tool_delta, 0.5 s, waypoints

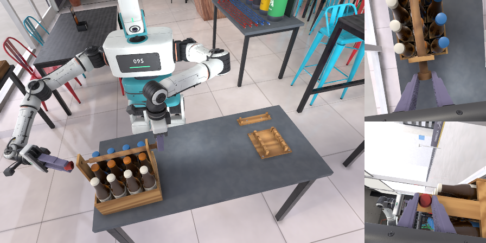R -489 661 417, 96 -1 -29, 1 100 0, 30. L -135 658 500, -9 100 -2, -24 0 97, 30. Base. Camera 936, -5 73 68, 100 7 0

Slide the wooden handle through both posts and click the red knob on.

R500500500500500500490 L508501500500500501470 B500500500
